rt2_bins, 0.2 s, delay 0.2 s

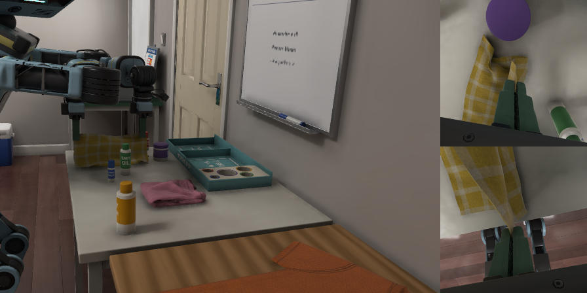R 320 -44 887, -2 1 -100, 6 -100 -1, 2. L 544 -22 888, 0 -1 -100, 5 -100 1, 2. Base. Camera 328 -1443 1248, 33 91 -26, 94 -32 7

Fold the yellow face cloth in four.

0 126 137 150 126 128 128 243 127 135 149 128 128 128 244 128 128 128
